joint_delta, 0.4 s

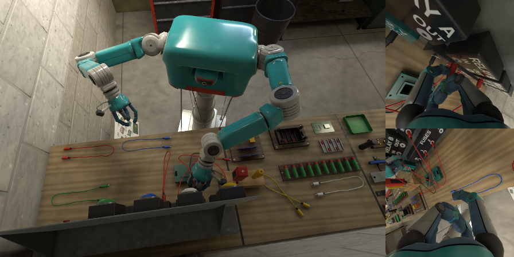R joints 41 73 -8 124 -87 83 25, 432 -281 1109, 43 43 -79, -73 -35 -59, 0, tips 0 22 80, 15 0 123, 0 -7 98, -15 0 123. L joints 109 31 -103 76 -102 50 91, 644 40 1042, 63 -12 -76, 76 24 60, 0, tips 0 -22 80, 7 0 121, 0 8 98, -14 0 124. Torso joints 444. Base. Camera 755 34 1860, -41 -6 -91, -17 98 1

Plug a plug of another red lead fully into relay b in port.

R501499499499500500500500t500501505i500500500m500490489r501500500 L498500500495502499494500t500499505i485500490m500509489r518500491 B500500500
